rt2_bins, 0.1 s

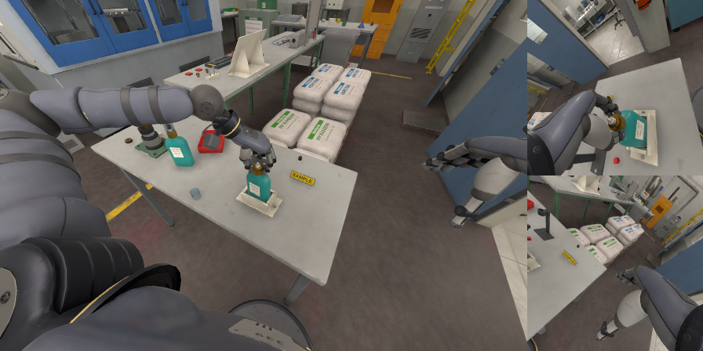R 415 -176 1157, 4 9 -100, 98 17 5, 96, tips 15 -12 123, 21 106 124, 4 106 125, -13 107 122, -28 104 102. L 446 194 1025, 1 1 -100, -45 89 0, 24, tips 15 -28 124, 24 -67 125, 7 -67 125, -10 -43 56, -22 -42 51. Camera 122 32 1397, 61 27 -74, 40 -92 0

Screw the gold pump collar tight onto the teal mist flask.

0 128 128 128 128 128 128 0 128 128 128 128 128 128 128 128 128 128 128 128 128 128 128 128 128 128 128 129 93 233 128 128 128 128 128 128 128 128 128 128 128 128 128 128 128
